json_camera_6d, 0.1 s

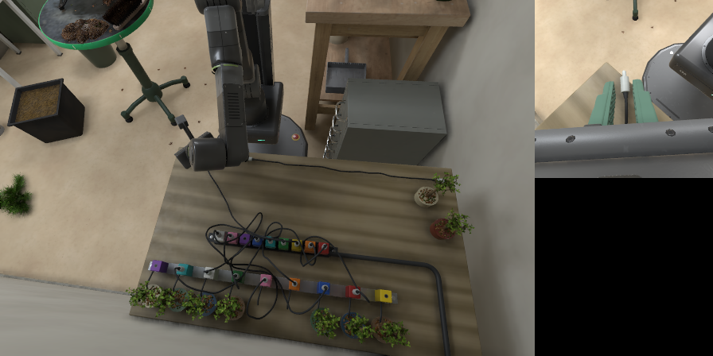R -232 -94 824, -40 -18 90, 76 -61 22, 20. Base. Camera 740, -7 -41 -91
{"arm": {"position": [-0.232, -0.094, 0.824], "rotation": [-0.508, -0.772, -0.381, 0.761, -0.610, 0.222], "gripper": 0.020}, "base": [0.000, 0.000, 0.000]}

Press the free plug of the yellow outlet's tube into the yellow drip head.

{"arm": {"position": [-0.237, -0.091, 0.849], "rotation": [-0.500, -0.772, -0.391, 0.763, -0.607, 0.222], "gripper": 0.020}, "base": [0.000, 0.000, 0.000]}
